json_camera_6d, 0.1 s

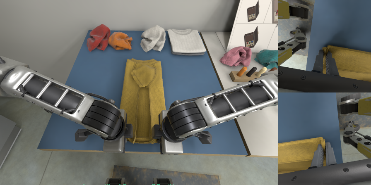R 74 156 460, -10 48 87, -1 87 -48, 8. L -53 153 463, 11 48 87, 2 -88 48, 8. Base. Head 0 55. Camera 543, 0 -57 -82
{"right": {"position": [0.074, 0.156, 0.460], "rotation": [0.995, 0.061, 0.081, -0.014, 0.875, -0.485], "gripper": 0.008}, "left": {"position": [-0.053, 0.153, 0.463], "rotation": [-0.994, 0.035, 0.105, 0.020, -0.877, 0.481], "gripper": 0.008}, "base": [0.000, 0.000, 0.000], "head": [0.000, 0.960]}

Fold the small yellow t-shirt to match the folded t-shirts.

{"right": {"position": [0.075, 0.155, 0.464], "rotation": [0.995, 0.066, 0.076, -0.021, 0.873, -0.487], "gripper": 0.005}, "left": {"position": [-0.053, 0.152, 0.466], "rotation": [-0.994, 0.036, 0.104, 0.019, -0.875, 0.483], "gripper": 0.006}, "base": [0.000, 0.000, 0.000], "head": [0.000, 0.960]}
